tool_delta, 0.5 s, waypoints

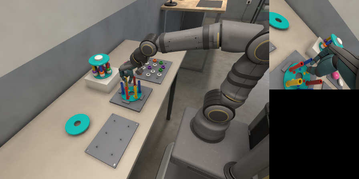R -62 423 510, -1 100 0, -89 0 45, 1, tips 13 30 104, 13 50 105, 5 36 62. Base. Camera 545, -5 68 73, 100 7 0

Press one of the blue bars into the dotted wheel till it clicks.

R499537500501500500499t500503500i500498500m500500499 B500500500
